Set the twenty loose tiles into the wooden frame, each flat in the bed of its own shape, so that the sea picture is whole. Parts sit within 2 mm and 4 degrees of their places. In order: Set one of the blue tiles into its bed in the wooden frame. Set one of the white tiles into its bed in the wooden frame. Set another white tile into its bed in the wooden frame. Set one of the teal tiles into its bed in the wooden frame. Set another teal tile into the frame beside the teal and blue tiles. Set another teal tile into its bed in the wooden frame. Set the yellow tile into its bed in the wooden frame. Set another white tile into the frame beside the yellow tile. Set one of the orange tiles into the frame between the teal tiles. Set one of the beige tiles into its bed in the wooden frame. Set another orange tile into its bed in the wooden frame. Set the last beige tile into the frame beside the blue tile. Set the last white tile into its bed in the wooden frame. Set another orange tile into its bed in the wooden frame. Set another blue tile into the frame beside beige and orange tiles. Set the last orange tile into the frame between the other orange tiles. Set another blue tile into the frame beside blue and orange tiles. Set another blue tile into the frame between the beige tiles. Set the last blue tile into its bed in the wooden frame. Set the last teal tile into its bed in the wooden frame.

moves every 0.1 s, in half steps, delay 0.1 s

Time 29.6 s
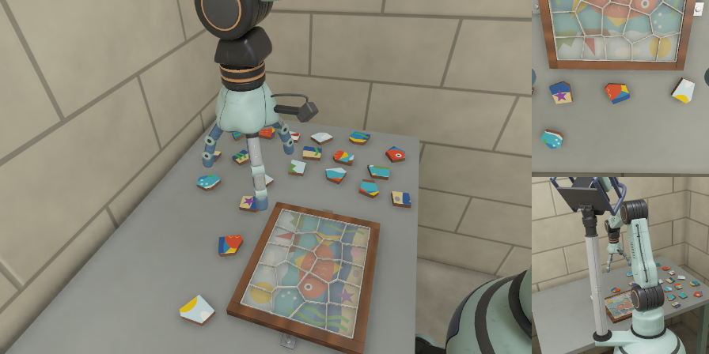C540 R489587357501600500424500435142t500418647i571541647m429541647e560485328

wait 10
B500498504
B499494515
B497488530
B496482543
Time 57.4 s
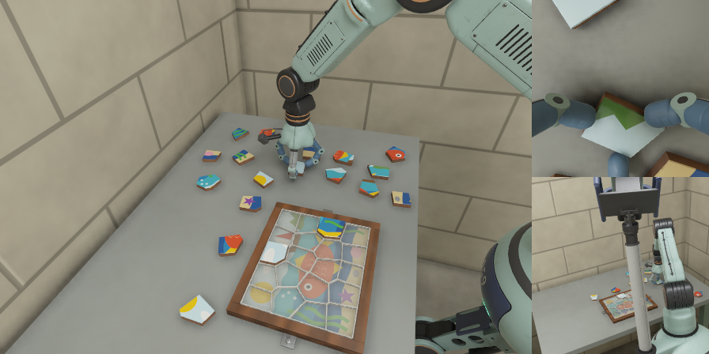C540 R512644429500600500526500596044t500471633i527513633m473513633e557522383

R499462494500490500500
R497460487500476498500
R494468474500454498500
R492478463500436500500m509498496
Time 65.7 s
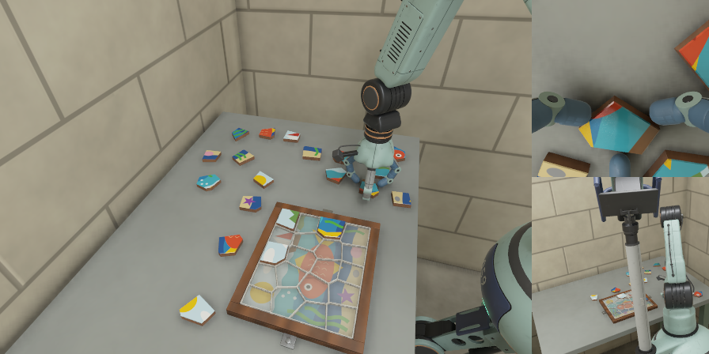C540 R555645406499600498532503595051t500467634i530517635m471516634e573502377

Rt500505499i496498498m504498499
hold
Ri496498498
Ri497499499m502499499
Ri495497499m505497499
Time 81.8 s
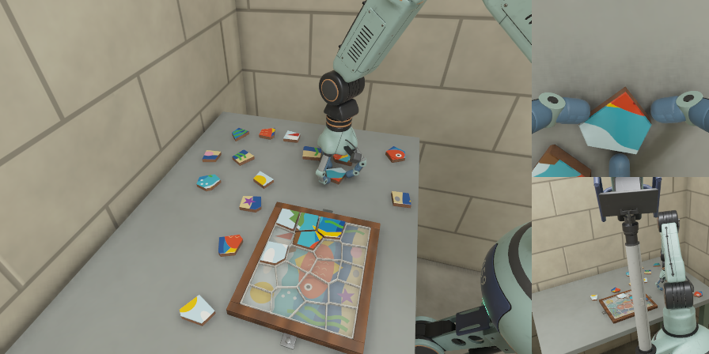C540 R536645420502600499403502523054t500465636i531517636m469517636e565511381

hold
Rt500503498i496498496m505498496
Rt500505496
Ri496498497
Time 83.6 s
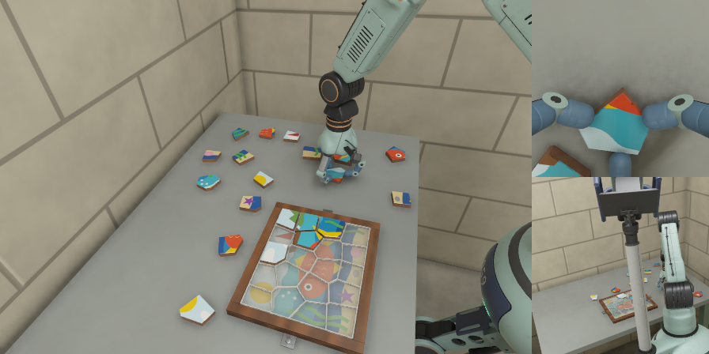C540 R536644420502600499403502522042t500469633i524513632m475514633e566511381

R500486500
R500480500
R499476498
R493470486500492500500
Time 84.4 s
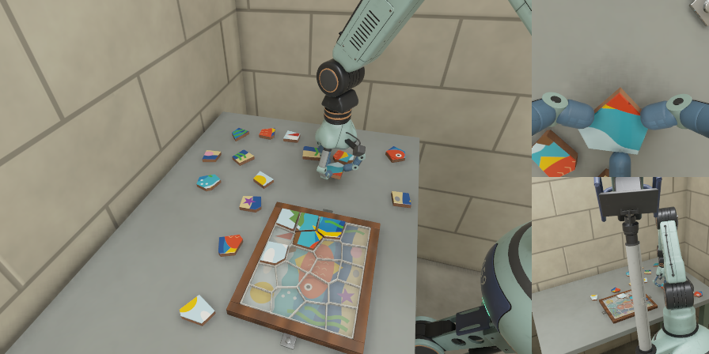C540 R532635409502600500400502502042t500469633i524512632m475514633e566503370

R453498394500440502500
R453500394498438501500
R453500394498440500500i492500497
R455500395498442500500
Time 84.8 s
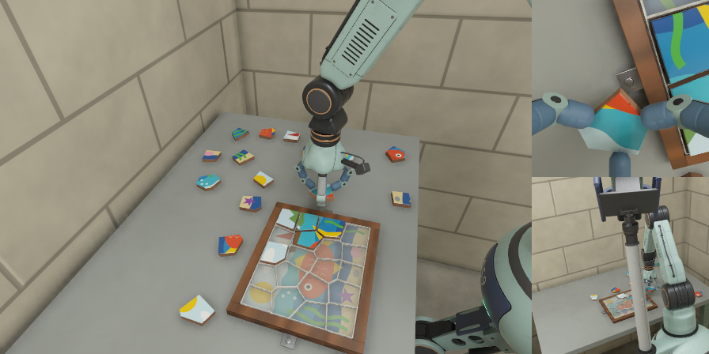C540 R522635386501600501410502457042t500469633i524512632m475514633e562500359

R453500394498440501500
R453502396498440501500
R453504394498440501500
R453506394498440501500
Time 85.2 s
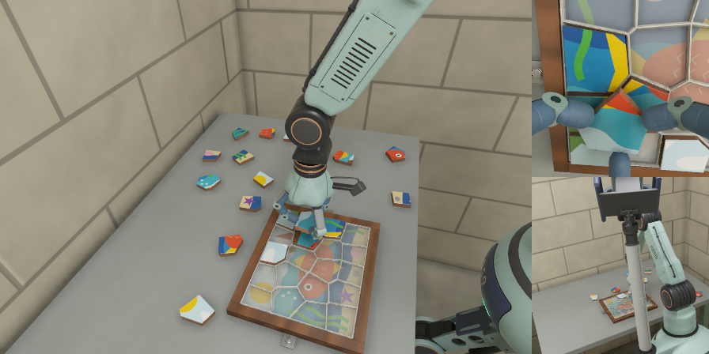C540 R511635363501600501438501422042t500469633i523514632m475514633e557501348

R456506399498444501500
R467506422498456500500
R479502452500472500500
R491502479
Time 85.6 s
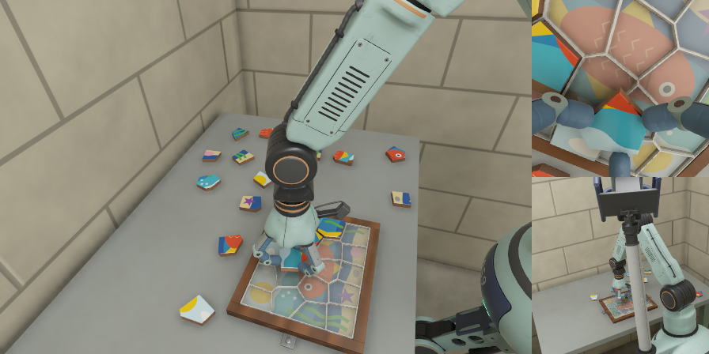C540 R503636344501600500470501404042t500469633i523514632m475514633e553503340

R497500495498498501500
hold
hold
R502506500500506500500
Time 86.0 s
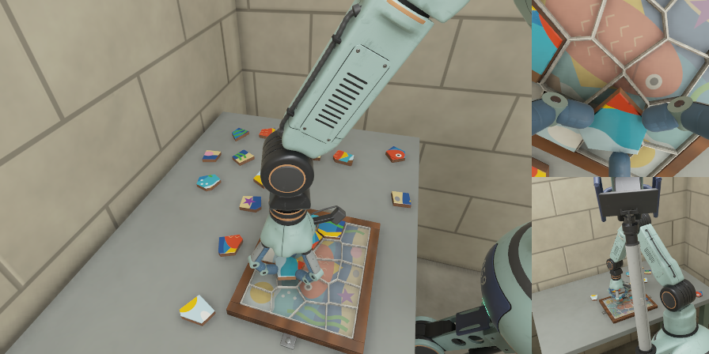C540 R502636343500600500473500404042t500469633i523514632m475514633e553503340

R502512499502510500500
R500514498502508500500
R500514500
R500514500t500504499i493497497m509494495
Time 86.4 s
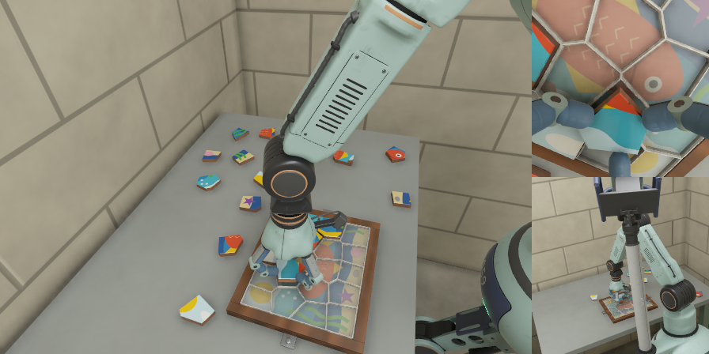C540 R503639343500600501468501405042t500469633i523514632m475514633e551505340

R500512500
R500508500
R500504500t500503499i495498498m507496496
R500502500t500501499i498500499m502499499
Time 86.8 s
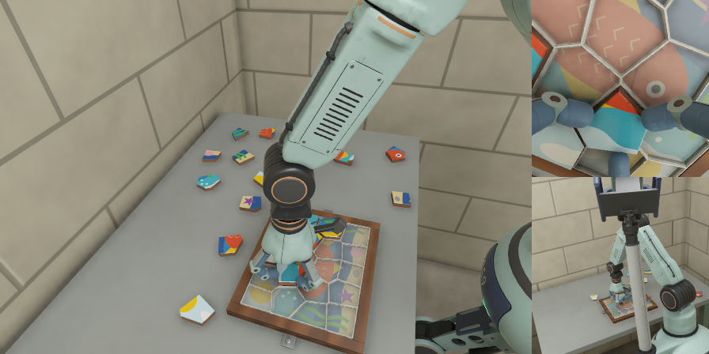C540 R503641343500600501468501405042t500468634i523513632m475513633e550506340

Rt500499501i501501500m499501500
Rt500497503i503502500m497502500
hold
Rt500500499i505503501m496503501
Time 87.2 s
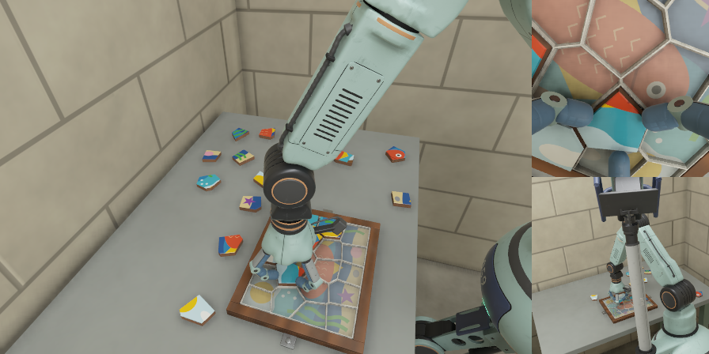C540 R503641343500600501468501405044t500467635i524514632m474514633e550506340

Rm498502501
Rt500501498
Ri501501501
hold
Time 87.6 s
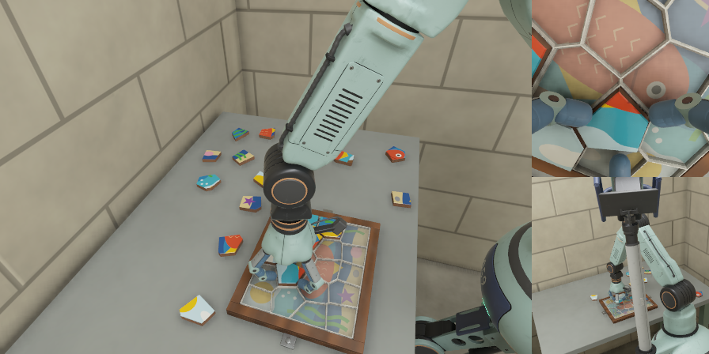C540 R503641343500600501468501405050t500467634i529517634m471516634e550506340

hold
R500492500
R500484502500502498500t500501499m501500500
R497480514500512500500t500503499i496498499m504498499
R495480530500524500500t500502499i498499499m502499499
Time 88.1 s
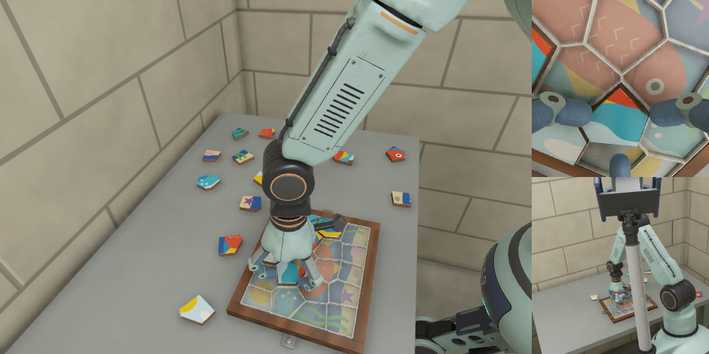C540 R502638344500600501465501406049t500468633i528517634m472516633e552505340

R491484555500544500500i497498499m503499499
R485488579500562500500t500499500i501500499m500500499
R485494589500570500500i501500500m499501500
R485498591500572500500t500500499i501500500
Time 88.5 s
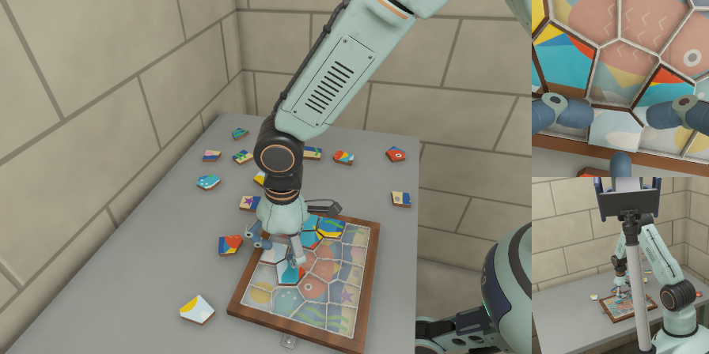C540 R500635359501600500430501429046t500468633i527515633m474515632e552505347

R485500589500572498500t500501500
R485500591502572499500
R485502591502572500500
R483500590501574502500
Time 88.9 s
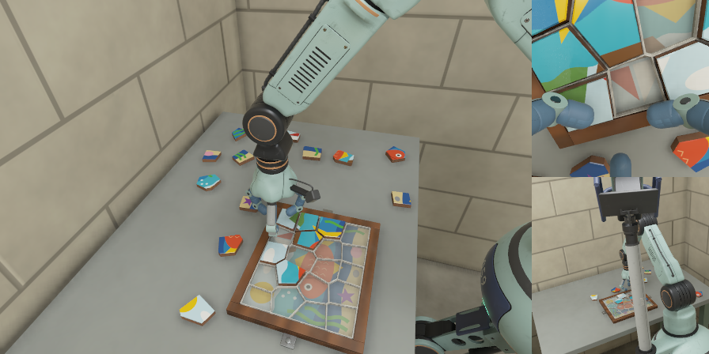C540 R496636379502600500403502477046t500469633i527515633m473516633e551510357

R485500589500572500500
R485502589500570500500
R483508588502570500500
R483514588502572500500
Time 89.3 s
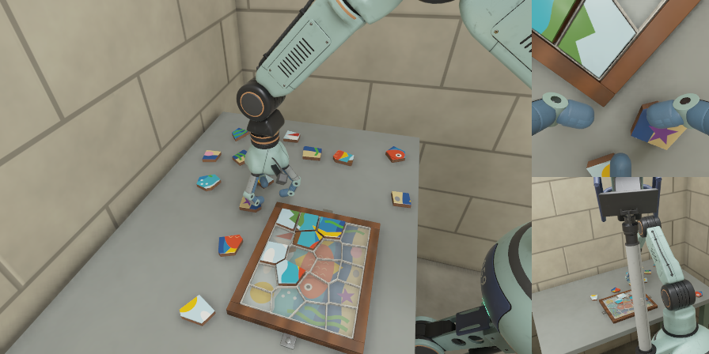C540 R493636398502600499405502531046t500469633i527515633m473516633e549517366

R485516589500572500500
R486516583500568500500
R489514563502550500500
R493510539502532500500
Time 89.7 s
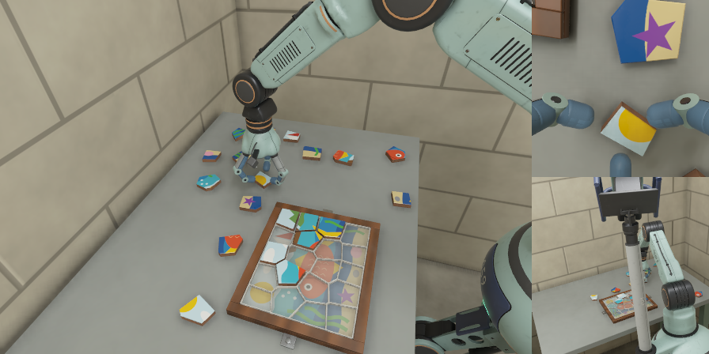C540 R490640416502600498430502572046t500469633i527515633m473516633e547528376

R498504518501514502500
hold
R500500500500500500500
hold
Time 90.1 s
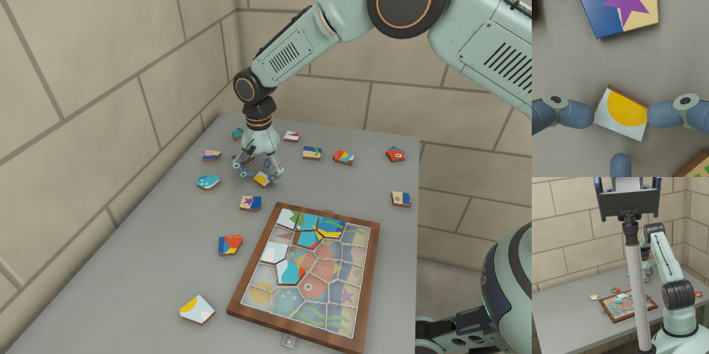C540 R489640418501600499435502576046t500469633i527515633m473516633e547529377

hold
R499506498
R499514498500498500500
R499518498500496500500
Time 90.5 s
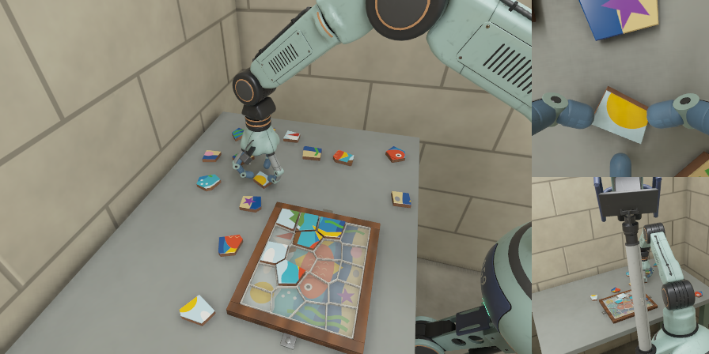C540 R489642418501600498435502576046t500469633i527515633m473516633e547530377

R499516498
R500512500
R500510500
hold
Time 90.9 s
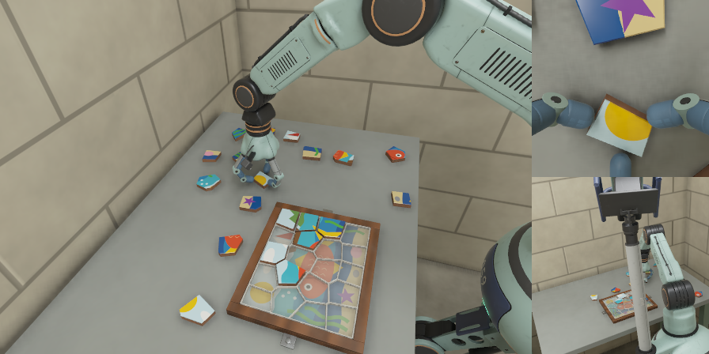C540 R489645418501600498434502575046t500469633i527515633m473516633e546532378

hold
Rt500503500i495498500m504497500
hold
Ri495497500m504497500
Rt500506500i495497500m504498500
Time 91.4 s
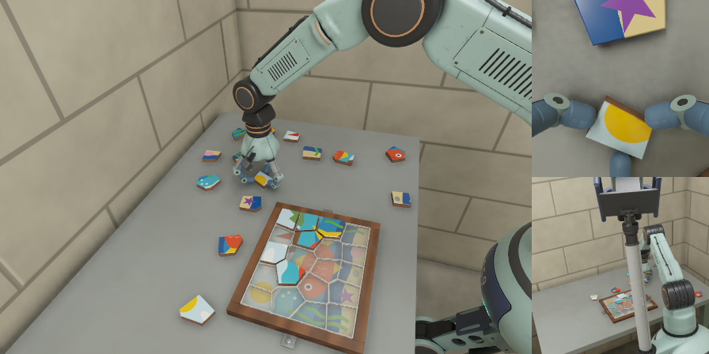C540 R489645418501600498434502575040t500472633i523514633m476514633e546532378

Ri500499500m501500500
Rt500501499i498499499m502499499
Rt500501498i495497497m505497497
Rt500502497i492496495m508495495
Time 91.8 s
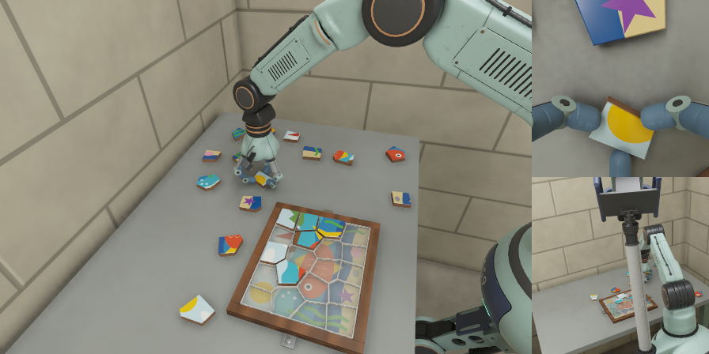C540 R489645418501600498434502575037t500475633i523513633m476513633e546532378

Rt500504498m508496496
hold
hold
R500486500
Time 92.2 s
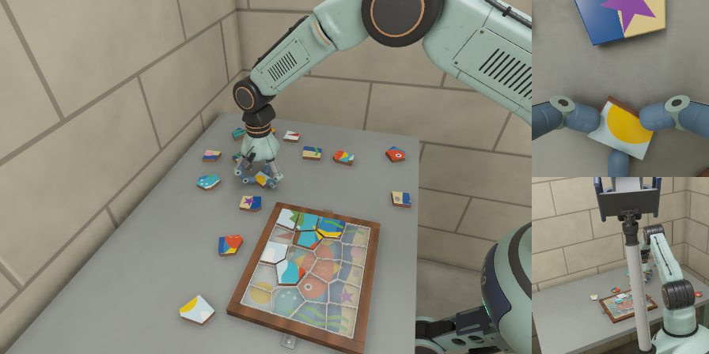C540 R489645418501600498434502575036t500475632i523512633m476512633e546532378

R500472498500498500500m509497496
R500462492500488500500
R498460481500476500500
R499468463500456500500
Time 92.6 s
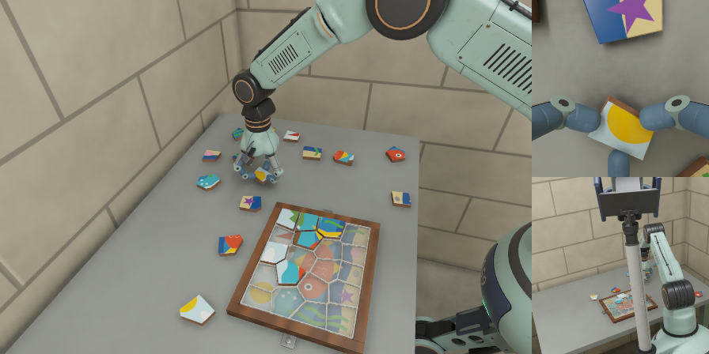C540 R489640417501600499431502572036t500475632i523512633m476512633e547528376

R498478446502436500500
R498488438502426500500
R499496436500426498500
R498500438499424498500
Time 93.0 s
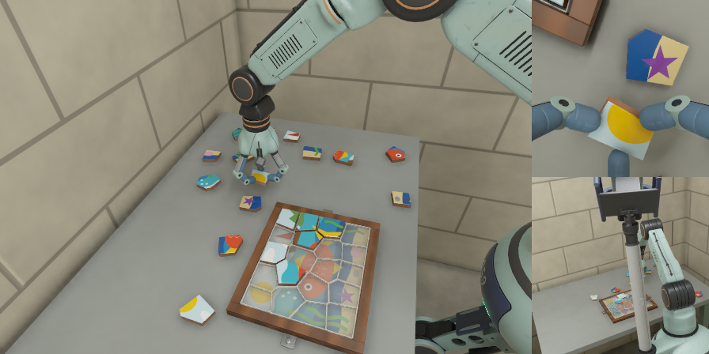C540 R489634405501600500405501530036t500475632i523512633m476512633e548520368

R498500440498426500500
R498500438500426500500
R498500438500426500500
R498500438500426500500
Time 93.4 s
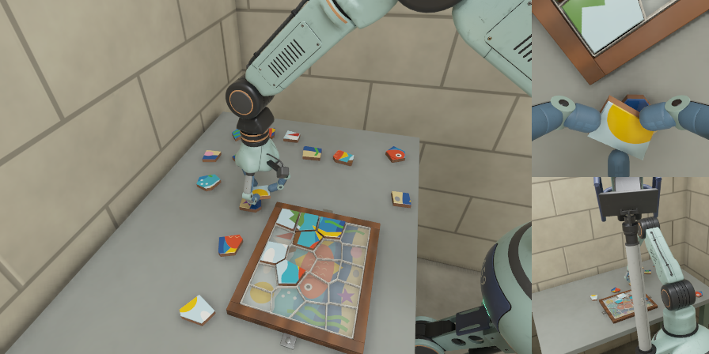C540 R488634391501600501403501474036t500475632i523512633m476512633e548516361

R498500438498424500500
R498500438498426500500
R498500438500426500500
R498500440500426500500
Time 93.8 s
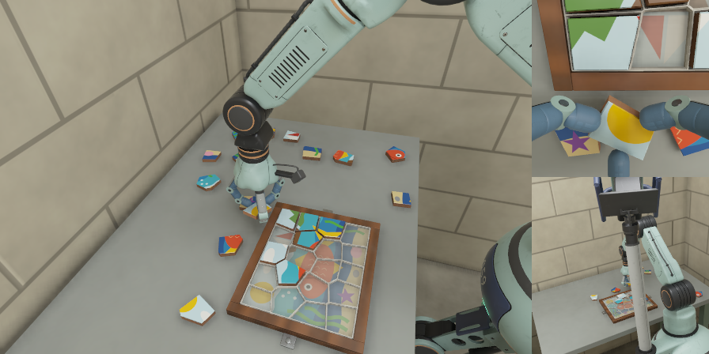C540 R488635378501600500432501426036t500475632i523512633m476512633e548513355

R498498440498426500500
R498500438498426500500
R498500440500426500500
R500500438500424500500
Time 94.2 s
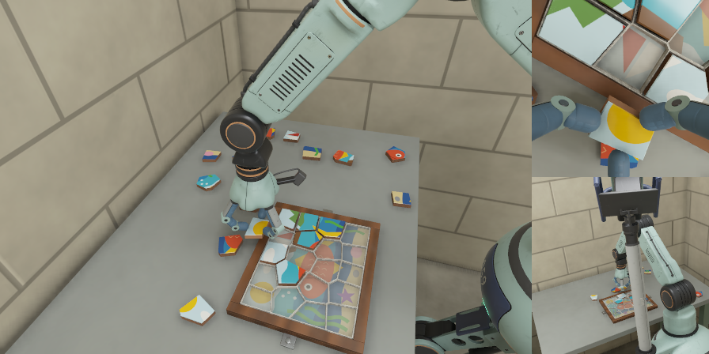C540 R487635364501600500482500402036t500475632i523512633m476512633e547511349

R498500438498424500500
R498500438498426500500
R498500438500426500500
R498502440500426502500
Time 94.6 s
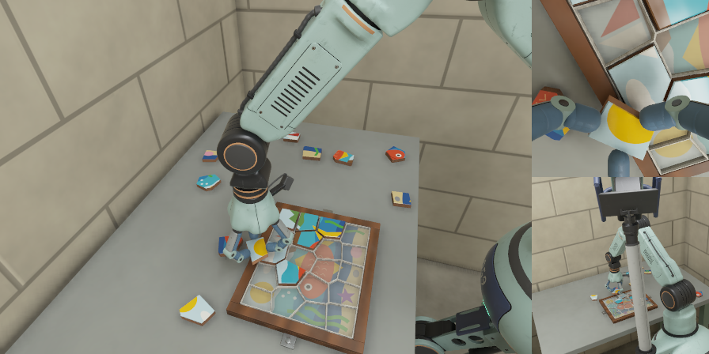C540 R487635351501600500539500408036t500475632i523512633m476512633e547510342

R498506438498426500500
R500506440498428500500
R499506442500430500500
R498504456500446500500i492498497m510498496
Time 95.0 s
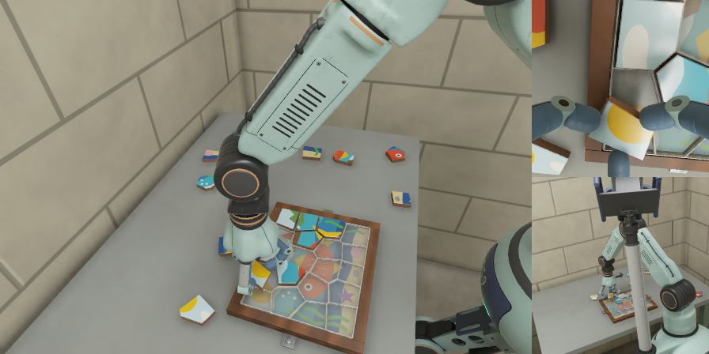C540 R487636338500600500582500442036t500475632i523512633m476512633e546510336

R498504473500466500500
R499502487500484500500
hold
hold
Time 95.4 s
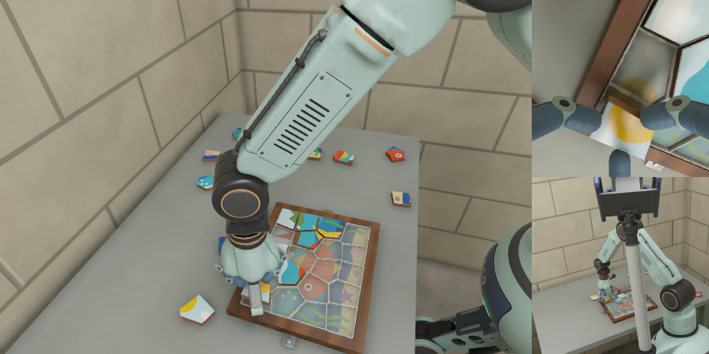C540 R487636332501600500593500462036t500475632i523512633m476513633e546510334

R500506500
R500512500500498500500m509497495
R498516500
R498516500
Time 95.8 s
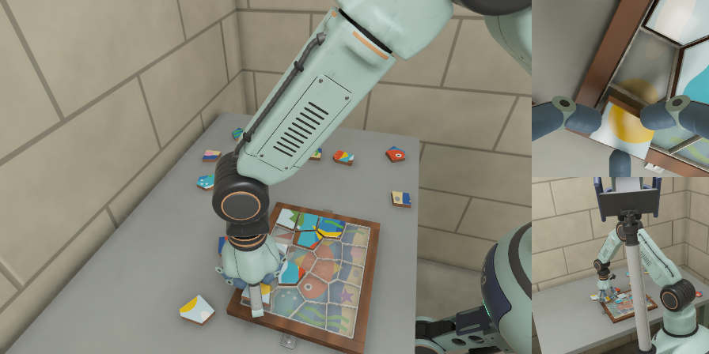C540 R487638332501600500593499463036t500475632i523512633m476513633e545512334

R500514500i491498496
R500510500
R500508500
R500506500t500502499i493498497m507498497
